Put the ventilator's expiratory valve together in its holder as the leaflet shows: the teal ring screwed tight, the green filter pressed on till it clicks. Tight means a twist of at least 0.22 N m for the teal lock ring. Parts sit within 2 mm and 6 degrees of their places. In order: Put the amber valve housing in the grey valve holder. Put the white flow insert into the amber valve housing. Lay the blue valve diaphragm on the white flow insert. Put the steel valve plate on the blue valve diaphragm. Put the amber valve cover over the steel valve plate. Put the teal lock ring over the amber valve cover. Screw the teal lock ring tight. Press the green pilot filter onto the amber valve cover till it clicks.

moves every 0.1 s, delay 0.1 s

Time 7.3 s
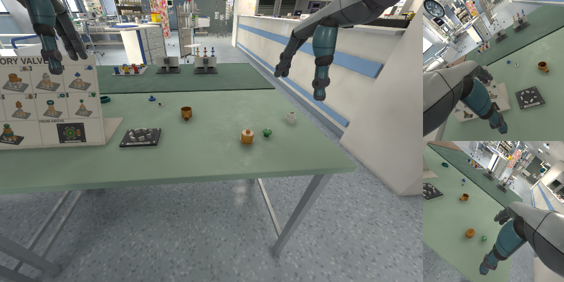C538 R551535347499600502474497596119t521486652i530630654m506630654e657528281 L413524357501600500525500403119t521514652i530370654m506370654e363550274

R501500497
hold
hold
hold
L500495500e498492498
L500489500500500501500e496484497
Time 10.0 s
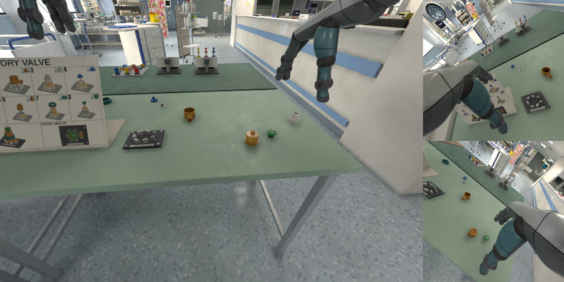C538 R551535347499600501474499596119t521486652i530630654m506630654e655527281 L413507357500600500525500403119t521514652i530370654m506370654e358527270

B516527493
B518529492
B519532491
B520534490
B521535490
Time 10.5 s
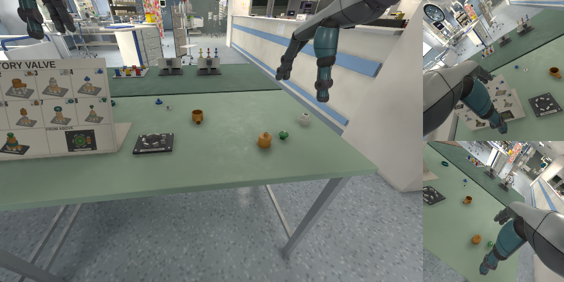C538 R551535347499600501474499596119t521486652i530630654m506630654e655527281 L413508357500600500525500403119t521514652i530370654m506370654e357527270

B522537490
B523538490
B524539489
B524540489
B524541488
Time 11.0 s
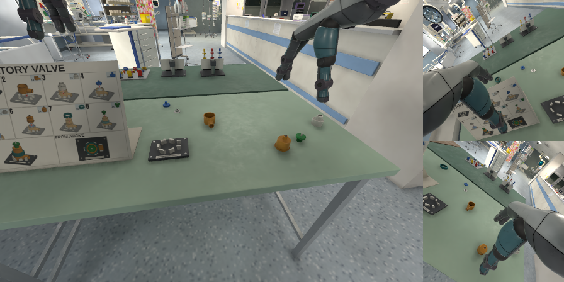C538 R551535347499600501474499596119t521486652i530630654m506630654e656527281 L413508357500600500525500403119t521514652i530370654m506370654e359527269

B525541488
B525541488
B524540489
B524539489
B523538489
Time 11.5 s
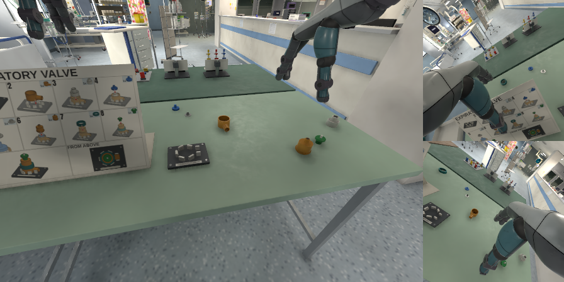C538 R551535347500600501474499596119t521486652i530630654m506630654e655527281 L413508357500600500525500403119t521514652i530370654m506370654e357527270

B522537490
B521536490
B521534491
B519532491
B518530492
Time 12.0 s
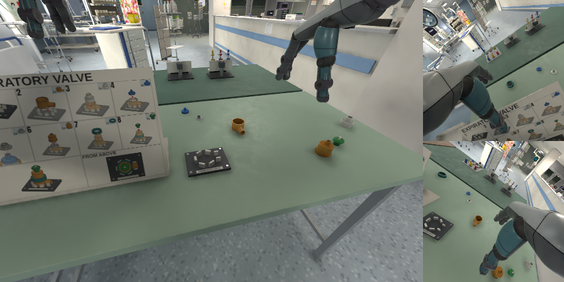C538 R551535347500600501474499596119t521486652i530630654m506630654e655527281 L413508357500600500525500403119t521514652i530370654m506370654e358527270

B516527492
B515524493
B513522494
B511519495
B509516495
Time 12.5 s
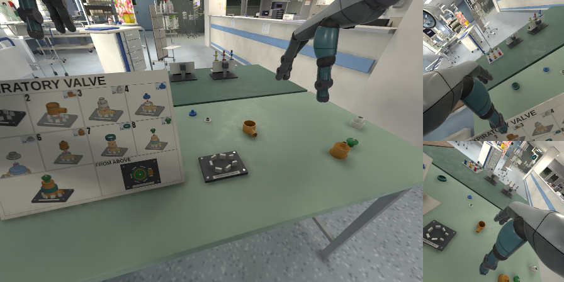C538 R551535347500600501474499596119t521486652i530630654m506630654e657527281 L413508357500600500525500403119t521514652i530370654m506370654e359527269

B507512496
B505509498
B503505499
hold
hold
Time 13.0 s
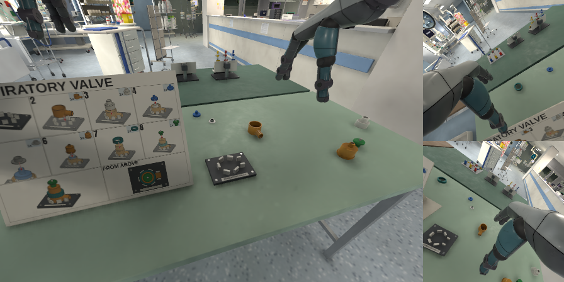C538 R551535347500600501474499596119t521486652i530630654m506630654e657527281 L413508357500600500525500403119t521514652i530370654m506370654e359527269

R501501501
R499505504500502500500t500503501i500497501m500496500
R496510510499505499500t500507501i500493501m500493500
R493518518499508499500t500510501i500490501m500490500
R492524525500511500500t500511500i500489500m500489500
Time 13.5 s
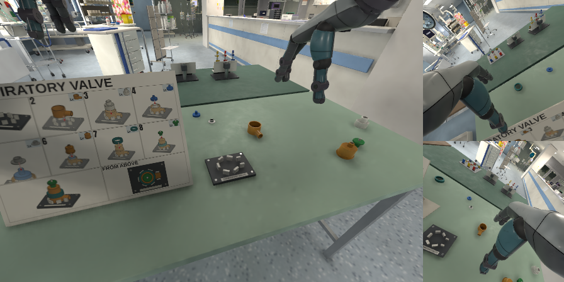C538 R550539351500600500480500598109t522493653i530622655m506624654e654528285 L413508357500600500525500403119t521514652i530370654m506370654e359527269

R491532532500514500500t500510500i500490500m500489500
R489537537500516500500t500510500i500490500m500489500
R487541539501518499500t500511500i500490500m500489500e479503527
R487541540501518499500t500512500i500489500m500489500
R487540539501518499500t500503500i500499500m500499500
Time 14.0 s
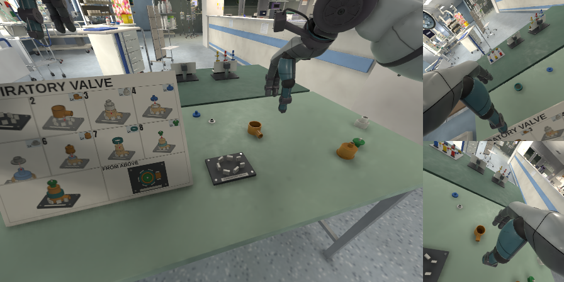C538 R544557369500600499509501600076t522509653i530606655m506606654e645529298 L413508357500600500525500403119t521514652i530370654m506370654e359527269

R489541536501517500500t500512500i500494500m500496500
R491537529502515500500t500501500i500499500
R494532520502512500500t500504500i500496500m500495500e485506515
R497523511t500502500i500498500m500498500
R499515505501502499500t501514499i500491499m500496499
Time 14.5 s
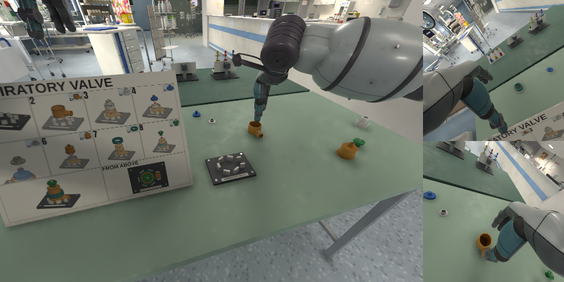C538 R540574382500600499531501595066t522515653i530602655m506602654e636534308 L413508357500600500525500403119t521514652i530370654m506370654e359527269

R500508501t499500500i500498500m500498500
R500503501t500497500
R500501501
hold
Rt500499500
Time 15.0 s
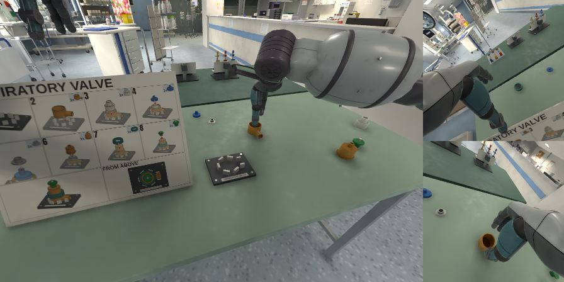C538 R540578383500600500532500595063t522517653i530599655m506600654e636535308 L413508357500600500525500403119t521514652i530370654m506370654e359528269

hold
hold
R500505501
R500510502
R500515502
R500517502
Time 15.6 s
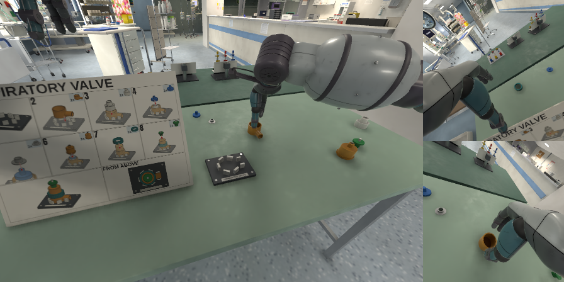C538 R540582384500600500531500595063t522516653i530600655m506600654e635536309 L413508357500600500525500403119t521514652i530370654m506370654e359528269

R500516501
R500512500
R500507500
R500504500
hold
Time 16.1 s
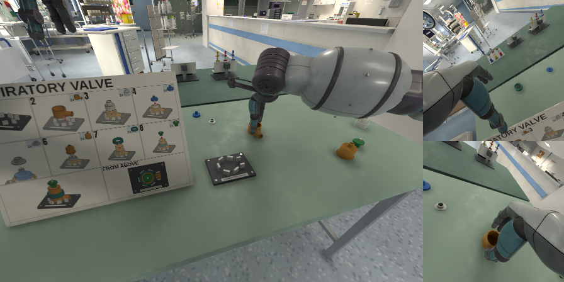C538 R540587384500600500532500595063t522516653i530600655m506600654e636539309 L413508357500600500525500403119t521514652i530370654m506370654e359528269

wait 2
Rt500504500i500496500m500497500
Rt500505500i500495500m500495500
Ri500495500m500495500
Rt500504500i500494500m500495500
Rt500504500i500494500m500495500
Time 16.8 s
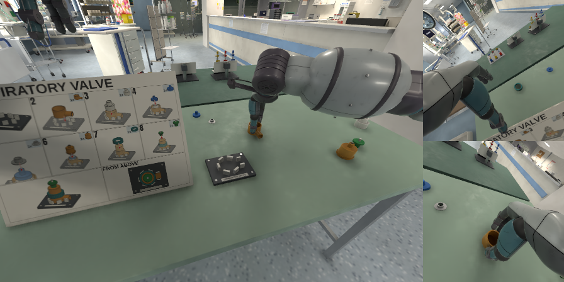C538 R540587384500600500532500595053t522521653i530594655m506595654e636539308 L413508357500600500525500403119t521514652i530370654m506370654e359528269

Ri500494500m500495500
Rt500504500i500494500m500495500
Rt500504500i500494500m500495500
Rt500499500i500499500m500495500
Rm500499500
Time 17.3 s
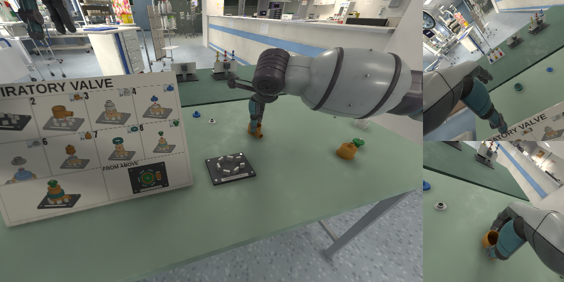C538 R540587384500600500532500595045t522522653i530588655m506587655e636539309 L413508357500600500525500403119t521514652i530370654m506370654e359528269

Rt500507499i500494499m500499500
Rt501516498i500489498m500498499
Rt501521496i500486497m500495498
hold
R500499500i499486496m500494498
R500497500
R499493499
R499490498
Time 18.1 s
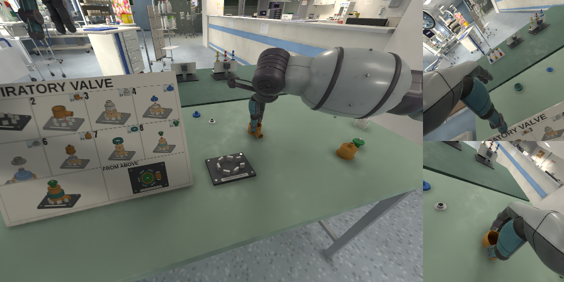C538 R540586384500600500532500595041t521525653i530586655m506587654e636538308 L413508357500600500525500403119t521514652i530370654m506370654e359528269

R496485493500497500500e501492499
R491479484500491500500e505489495
R484477473500480500500
R478482463500468501500
R475491457499460500500
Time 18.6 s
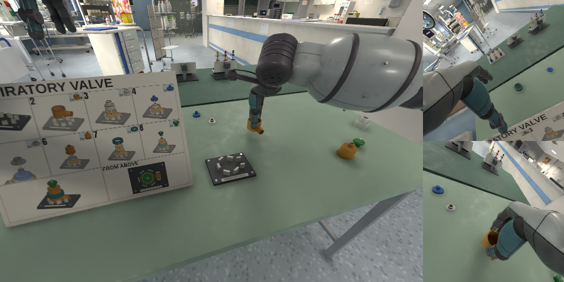C538 R535577376501600501512499599041t521525653i529586655m506587654e639535305 L413508357500600500525500403119t521514652i530370654m506370654e359528269

R474495455499457500500e519499480
R473496455499456501500
R473496454499456502500
R473497454498456501500
R473498455498456501500
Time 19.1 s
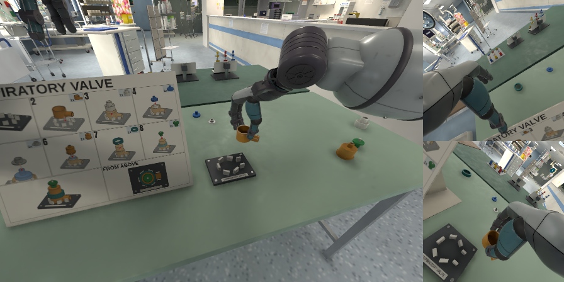C538 R519574350501600501433500574041t521525653i529586655m506587654e646536298 L413508357500600500525500403119t521514652i530370654m506370654e359528269

R475500459498460501500e498502503
R479504466498468502500e497501504
R485508476498478501500
R491510486
R496510493499497501500
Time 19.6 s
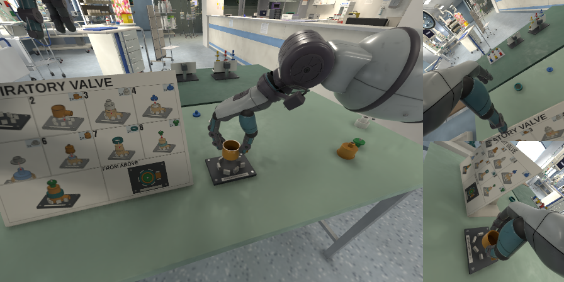C538 R510575335501600501406500534041t521525653i529586655m506587654e644537300 L413507357500600500525500403119t521514652i530370654m506370654e359527269

R498506497
hold
R500501500
hold
hold
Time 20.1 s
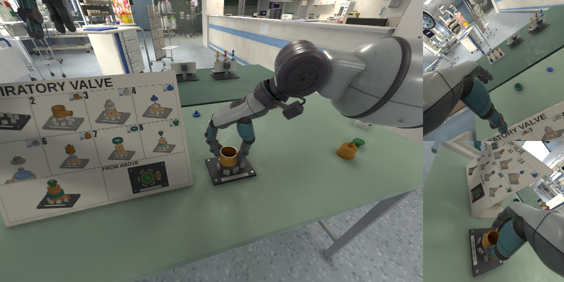C538 R510578334500600500406500534041t521525653i529586655m506587654e644537299 L413508357500600500525500403119t521514652i530370654m506370654e359527269

hold
R501502500
R502504500
R501505500
R500504500
R500504500
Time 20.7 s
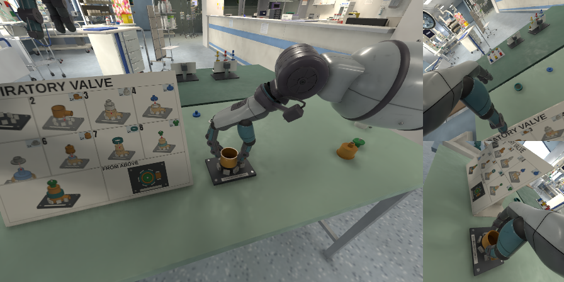C538 R510579334500600500406500534041t521525653i529586655m506587654e645538299 L413508357500600500525500403119t521514652i530370654m506370654e359527269

R500504500
R500503500
R500504500
R500507500
R500510500
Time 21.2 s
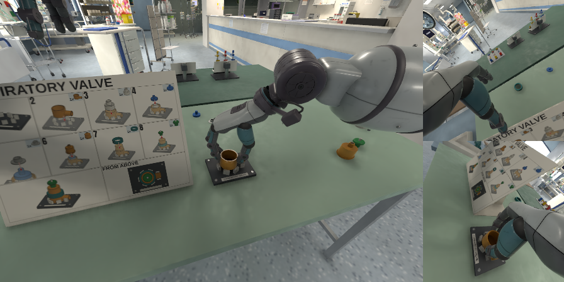C538 R510582334500600500406500534041t521525653i529586655m506587654e645539299 L413508357500600500525500403119t521514652i530370654m506370654e359527269

R500508500
R500504500
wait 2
R500502500t501510499i500493499m500497500
Rt501500500i500499500m500499500
Rt500499500i500501500m500501500
hold
Rt500499500i500501500m500502500
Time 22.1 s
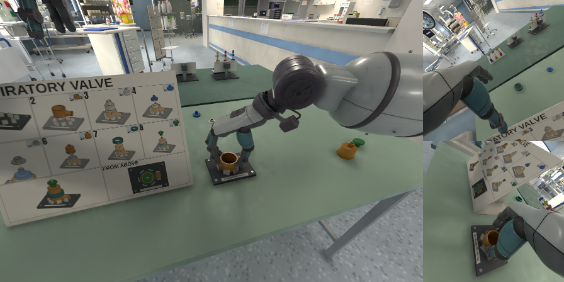C538 R510584334500600500406500534045t521522653i530588655m505588654e645540299 L413508357500600500525500403119t521514652i530370654m506370654e359527269

Ri500501500
Rt500496500i500505500m500506500
Rt500492500i500512500m500509500
Ri500512500m500510500
Rt500496500i500508500
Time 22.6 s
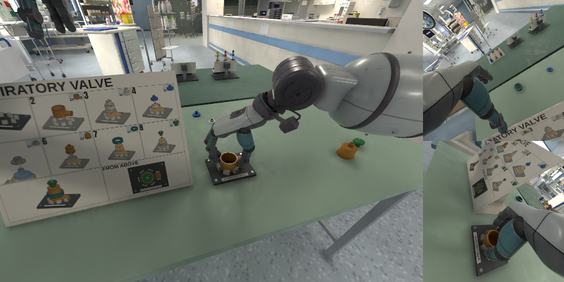C538 R510584334500600500406500534061t521516653i530598655m505597654e645540299 L413508357500600500525500403119t521514652i530370654m506370654e359527269

Ri500502500
Rt500501500
R500496500
R500490500
R500485500
R500484500
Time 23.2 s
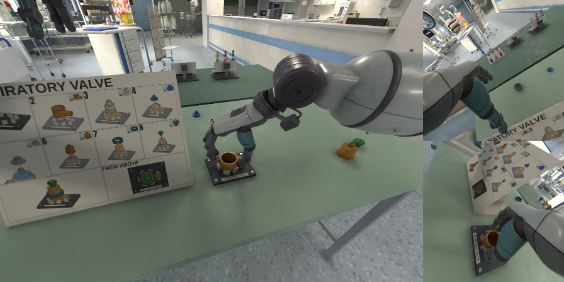C538 R510581334500600500406500534063t521516653i530600655m505600654e645539299 L413508357500600500525500403119t521514652i530370654m506370654e359527269

R500482500e499491501
R500479500
R500480500
R500486500
R500492501
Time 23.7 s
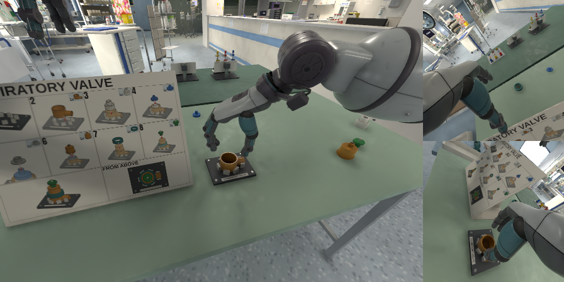C538 R510572334500600500406500534063t521516653i530600655m505600654e644535299 L413508357500600500525500403119t521514652i530370654m506370654e359527269

hold
R500499500
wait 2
Rt500499500i500502500
Rt500493501i498509501m500488496
Rt500483501i495518501m501465475
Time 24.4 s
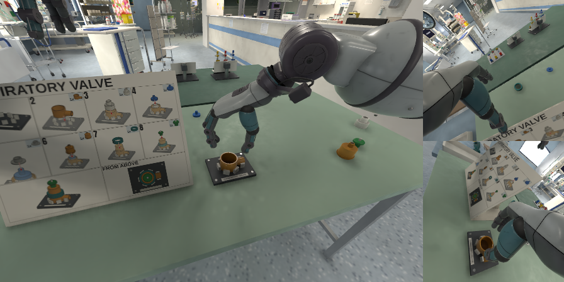C538 R510571334500600500406500534067t521512654i529606656m505593652e644535300 L413508357500600500525500403119t521514652i530370654m506370654e359527269

Rt500476499i493525498m503457452
Rt501480499i494517498m503469447
Rt500486498i496511497m502488468
Rm500497488
Rt500497499m500500494
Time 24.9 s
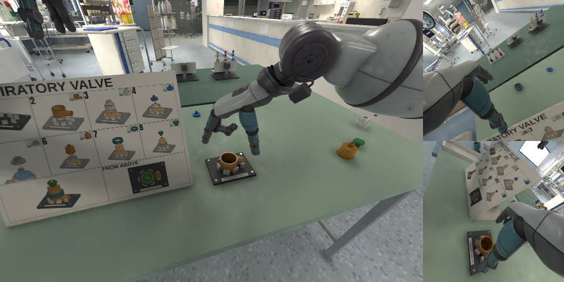C538 R510571334500600500406500534083t521487652i521628653m508554598e644535300 L413508357500600500525500403119t521514652i530370654m506370654e359527269

hold
hold
hold
hold
R507500503500502500500t500507502i500492502
R515501507500504500500t500511502i500488502
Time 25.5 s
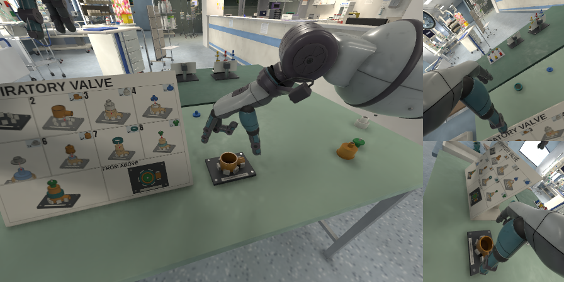C538 R512571335500600500406500535080t521489653i521625654m508555593e645535299 L413508357500600500525500403119t521514652i530370654m506370654e359527269

R527501511500507500500t500513501i500486501
R538501515500510500500t500512500i500488500
R549501519500513500500t500510500i500490500e528501462
R557501523500515500500t500509500i500490499e527501458
R560501524500516500500t500509499i500489493e526502457
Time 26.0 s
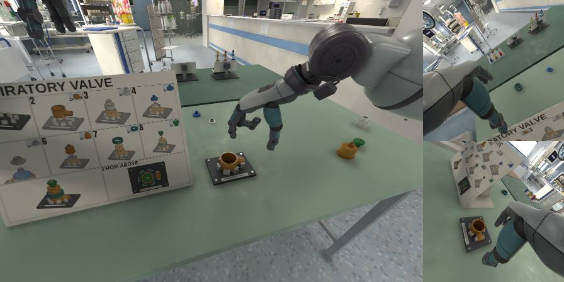C538 R532571343499600500415500552055t522505654i521607654m508555593e656537283 L413508357500600500525500403119t521514652i530370654m506370654e359527269

R560502524500516499500t500510494i501489487
R560503525500516499500t501511488i503490483
R560502525500516499500t502510484i503491487
R561502525500516499500t502507487i502491493
R560501524501516499500t501507491i501497498
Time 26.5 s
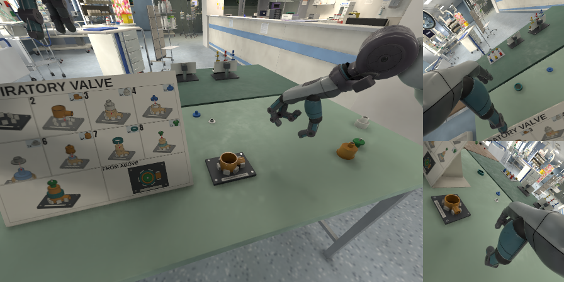C538 R563572355500600499433500574030t524522638i525590635m508555593e666538263 L413508357500600500525500403119t521514652i530370654m506370654e359527269

R560501524501516499500i500497499
R560501525501516499500t500506497i500497500
R560502525500516499500t500505500i500499500
R560502525500516499500t500499501i500498499m500500499e505502486
R560502525500517499500t501500500i500499500m500499500e504503489
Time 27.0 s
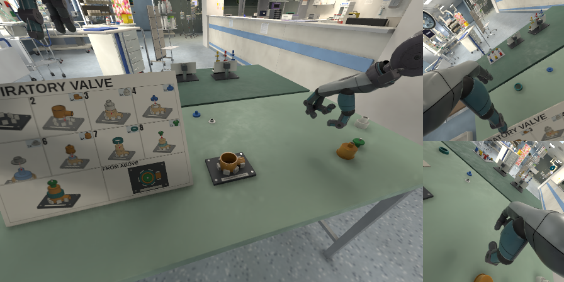C538 R598573369499600499460500592022t524528634i525586635m508555593e670538252 L413507357500600500525500403119t521514652i530370654m506370654e359527269

R560502525501517499500t500503499i500498500e503502492
R560501525501516499500t500504498i500497500m500500499e502500494
R560502525501516499500t500501499i500499500m500501500e501500498
R559502525501516499500t500500499e500501502
R559502525501516499500t500504499i500496499m500500498
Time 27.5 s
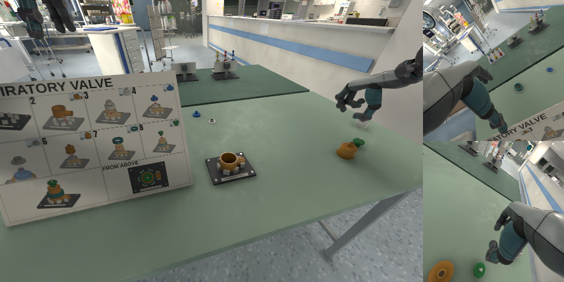C538 R627574381499600500485500599018t524530633i525584635m508555593e670539250 L413508357500600500525500403119t521514652i530370654m506370654e359527269

R559502525500516499500t500500501i500501501m500500501
R557504525500515499500t500501501i500499500m500499500
R548508521501511498500t500499501i500503501
R537512516501506498500i500501500
R522513510
